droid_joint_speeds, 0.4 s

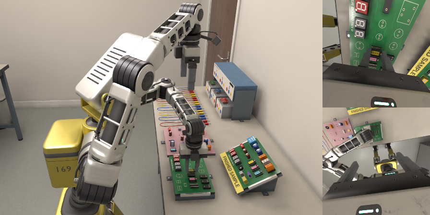R joints 160 -13 -130 48 -8 110 -132, 337 52 476, 0 0 -100, 0 -100 0, 110. L joints 93 33 -102 111 88 -80 -15, 391 97 51, 0 0 -100, 100 -5 0, 30. Torso joints 412. Base. Camera 149 -753 793, 11 88 -46, 99 -12 1

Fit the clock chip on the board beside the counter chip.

[0.00, 0.00, 0.00, 0.00, 0.00, 0.00, 0.00, 0.00, -0.03, -0.01, -0.02, -0.01, -0.03, 0.02, 0.01, 1.00, 0.000, 0.000, 0.000, 0.000]
